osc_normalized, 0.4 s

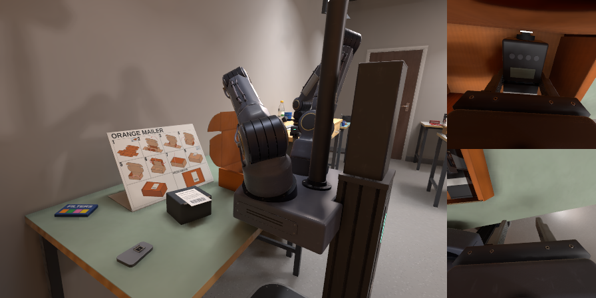R 203 -392 148, 0 0 -100, -1 -100 0, 58. L 328 -222 29, 0 0 -100, -1 -100 0, 66. Base. Camera -259 744 415, 62 -75 -23, -76 -65 2

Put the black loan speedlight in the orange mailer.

[0.000, 0.000, 0.000, 0.000, 0.000, 0.000, -0.06, 0.000, 0.000, 0.000, 0.000, 0.000, 0.000, -0.45, 0.000, 0.000, 0.000]
